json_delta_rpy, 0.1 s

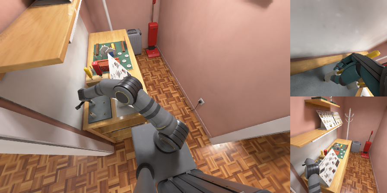R 456 445 87, 1 0 -100, 87 50 1, 14, tips 13 25 105, 19 51 106, 4 52 105. Base. Head -15 58. Camera 6 142 715, 51 -14 -85, -26 -97 0

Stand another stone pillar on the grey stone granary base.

{"arm": {"position": {"x": -0.2, "y": -0.5, "z": 0.1}, "rotation": {"roll": 0.2, "pitch": -0.1, "yaw": 0.2}, "grip": 0.00}}
